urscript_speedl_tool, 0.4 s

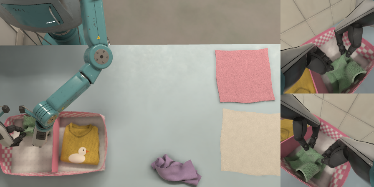R -497 1195 113, 30 93 23, 15 20 -97, 2, tips 16 34 124, 22 50 126, 5 52 123. L -424 1195 113, -30 93 23, 13 -20 97, 3, tips 16 -32 125, 21 -50 126, 5 -52 123. Base. Camera 2042, 0 97 23, 100 0 0

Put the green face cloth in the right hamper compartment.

speedl(in_tool([-0.015, 0.061, 0.021, -0.08, -0.01, -0.03]), a=5) # right
rq_move(255) # right
set_thumb([0.000, 0.000, 0.000]) # right
set_index([0.000, 0.000, 0.000]) # right
set_middle([0.000, 0.000, 0.000]) # right
speedl(in_tool([-0.016, -0.060, 0.020, 0.08, -0.01, 0.03]), a=5) # left
rq_move(254) # left
set_thumb([0.000, 0.000, 0.000]) # left
set_index([0.000, 0.000, 0.000]) # left
set_middle([0.000, 0.000, 0.000]) # left
set_base([0.000, 0.000, 0.000])
